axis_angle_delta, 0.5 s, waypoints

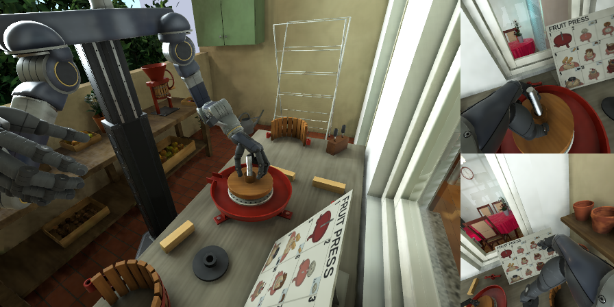R 503 -291 424, 28 73 -62, 94 -35 1, 96, tips 15 -12 123, 21 106 124, 4 106 125, -13 107 122, -28 104 102. L 489 104 134, 24 -35 -90, -95 -29 -14, 52, tips 15 -13 124, 24 -80 125, 6 -80 125, -10 -41 65, -21 -39 59. Base. Camera 841 -332 563, -60 60 -53, 74 66 -8

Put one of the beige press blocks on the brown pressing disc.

right position: 0.0 0.0 0.0; rotation: -0.47 -0.80 -0.38 0.1
left position: -0.6 2.4 8.7; rotation: -0.04 0.09 0.99 8.3; gripper: 5.0; thumb: 0.0 -0.1 0.0; index: 0.0 0.1 0.0; middle: 0.0 0.1 0.0; ring: 0.0 0.1 0.1; little: 0.0 0.0 0.0
